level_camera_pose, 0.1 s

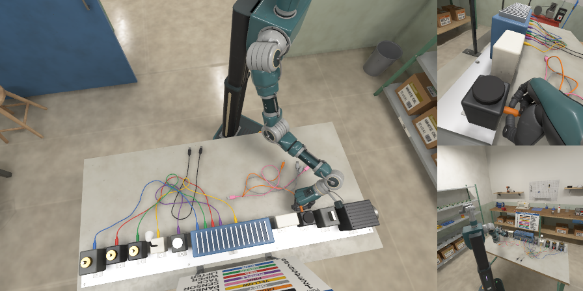R 392 1106 137, 4 92 -40, -100 0 -9, 4, tips 15 33 106, 18 59 109, 7 45 62, -10 43 56, -22 42 51. Base. Camera 1142, 1 92 39, 100 -1 0
R598777284504592460400500491004t500500500i500500500m500500500r500500500l500500500 B500500500

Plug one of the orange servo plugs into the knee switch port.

R598777285504592460400500491010t501495500i499505499m500499504r500499502l500498502
